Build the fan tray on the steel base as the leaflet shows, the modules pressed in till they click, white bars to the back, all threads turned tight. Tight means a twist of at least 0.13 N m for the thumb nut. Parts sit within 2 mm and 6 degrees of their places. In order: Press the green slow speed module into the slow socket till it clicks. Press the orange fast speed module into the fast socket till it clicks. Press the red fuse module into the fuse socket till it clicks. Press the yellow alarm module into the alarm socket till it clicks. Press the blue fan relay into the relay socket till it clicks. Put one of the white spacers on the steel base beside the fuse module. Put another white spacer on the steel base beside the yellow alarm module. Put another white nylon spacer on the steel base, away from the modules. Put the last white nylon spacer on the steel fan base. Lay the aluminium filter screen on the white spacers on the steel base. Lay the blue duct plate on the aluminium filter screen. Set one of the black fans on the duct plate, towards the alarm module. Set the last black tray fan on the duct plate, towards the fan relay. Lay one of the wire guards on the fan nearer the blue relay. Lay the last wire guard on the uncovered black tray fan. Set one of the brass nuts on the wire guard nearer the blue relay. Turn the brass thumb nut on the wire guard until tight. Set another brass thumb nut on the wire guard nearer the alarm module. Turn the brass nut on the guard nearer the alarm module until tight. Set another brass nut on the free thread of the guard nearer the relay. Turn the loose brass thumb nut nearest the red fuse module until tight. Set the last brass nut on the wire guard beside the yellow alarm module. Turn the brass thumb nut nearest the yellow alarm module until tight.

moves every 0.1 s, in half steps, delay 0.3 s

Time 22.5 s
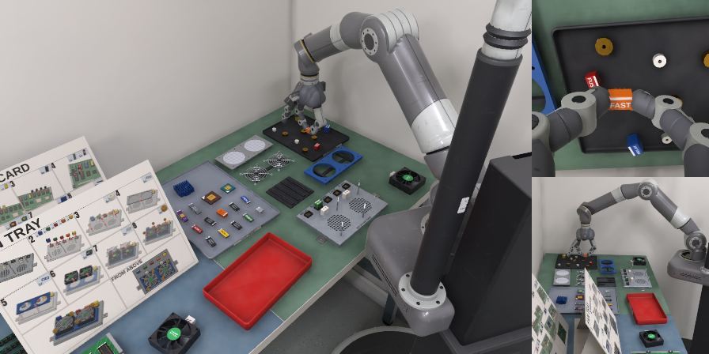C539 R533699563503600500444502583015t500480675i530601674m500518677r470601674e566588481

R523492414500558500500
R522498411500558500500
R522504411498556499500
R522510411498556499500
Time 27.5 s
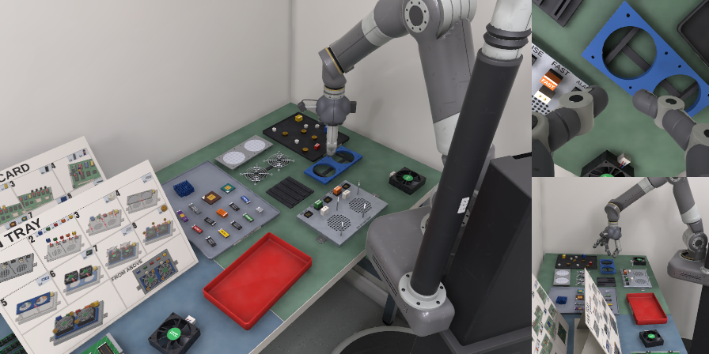C539 R545691525502600499504501600022t500477676i530625657m500522678r470625657e576566450

R488532583502428501500
R489536576501434503500
R491538566501444503500
R493538548501458503500
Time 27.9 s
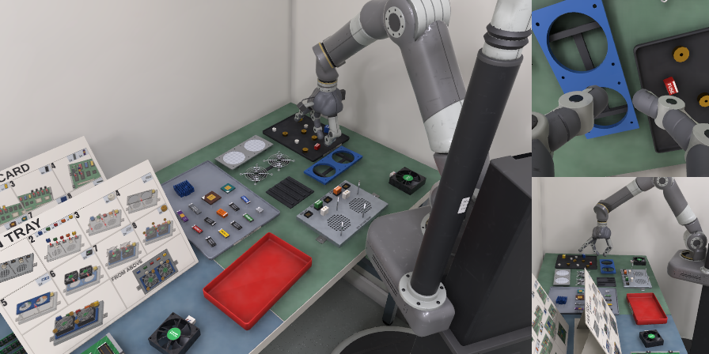C539 R542696543501600500450501586022t500476676i530625657m500522678r470625657e572574466

R495534529502472501500
R498520514502488501500
hold
hold
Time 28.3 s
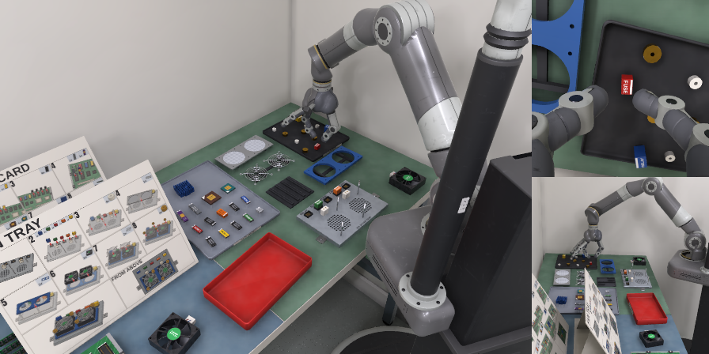C539 R540704558500600499418501557022t500476676i530625657m500522678r470625657e571585480

hold
R501514498
R501528498
R501534498
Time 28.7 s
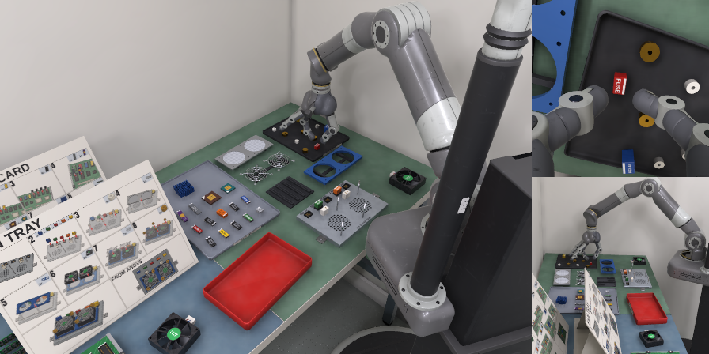C539 R539707560500600500415500552022t500476676i530625657m500522678r470625657e571587482

R500528500t500505500m500496500
R502518501m500495500
R502510501t500505500m500495500
R500504500t500505500m500495500
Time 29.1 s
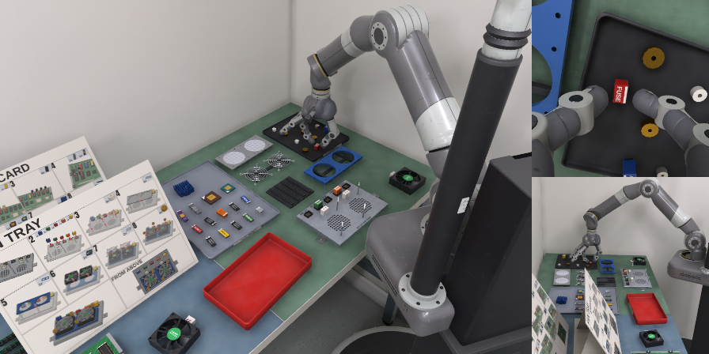C539 R540712559500600499415500553022t500476676i530625657m500522678r470625657e571588483

Rt500505500m500495500
Rt500501500m500498500
Rt500509496i500497503m500485494r500497503
Rt500518491i500494505m500471485r500494505
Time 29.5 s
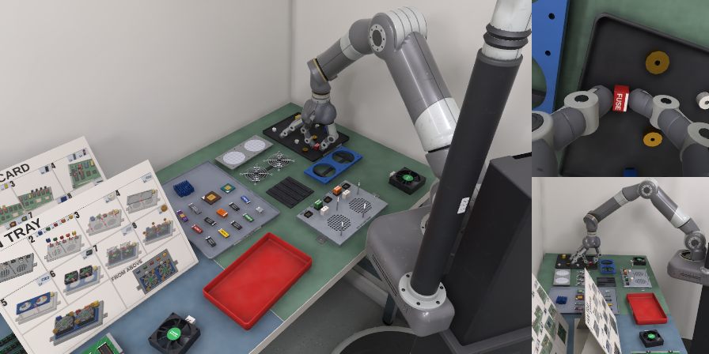C539 R540715560500600500415500553012t500482676i530625657m500517678r470625657e570590484

R500498500t500525487i500493506m500462477r500493506
R500492500i500492506r500492506
R501482498t500524488i500492506m500462478r500492506
R502472492i500492506r500492506
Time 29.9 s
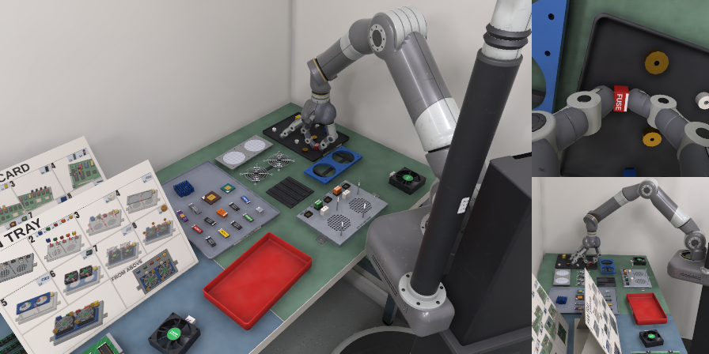C539 R540715560500600500415500553008t500483676i530623658m500515678r470623658e570589484

R500466480500502500500i500492505r500492505
R501466461500504500500i500492505r500492505
R501470441500504500500i500492505r500492505
R503474424500506500500i500492505r500492505
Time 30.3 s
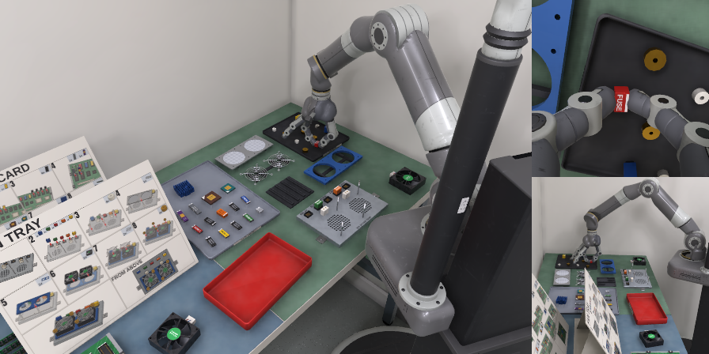C539 R540711559500600500415500553006t500485675i530613666m500514678r470613666e571587483

R502478410500508500500i500492504r500492504
R504482402500508500500i500493503r500493503
R503484395498508499500
R504488393498508499500i500496502r500496502
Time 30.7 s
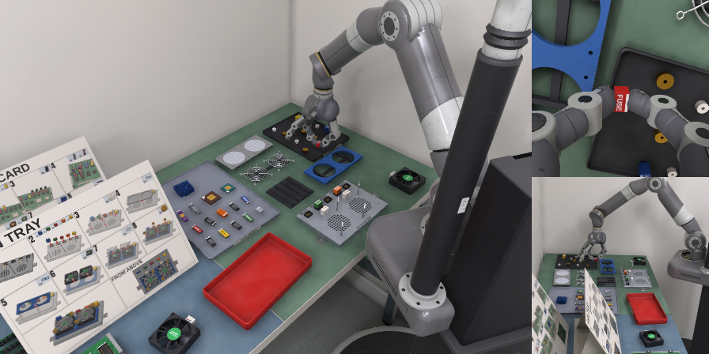C539 R540704546499600501417499556006t500485675i530603672m500514678r470603672e573578472

R503492395499510502500
R503496395499510502500
R503500395498508499500
R503508400498508499500
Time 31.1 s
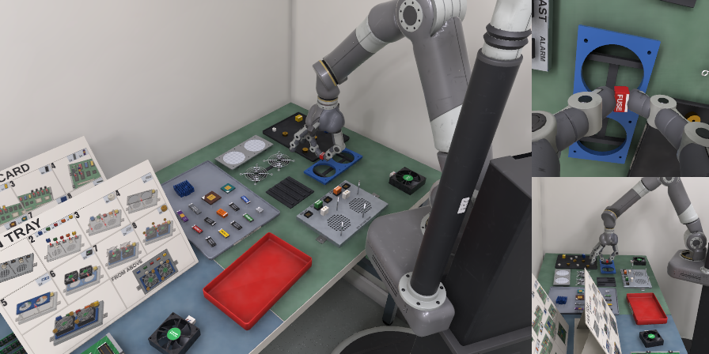C539 R541701524499600501421499561006t500485675i530596675m500514678r470596675e577568457

R503514409498508499500
R503518433498506499500
R502522459
R500514480
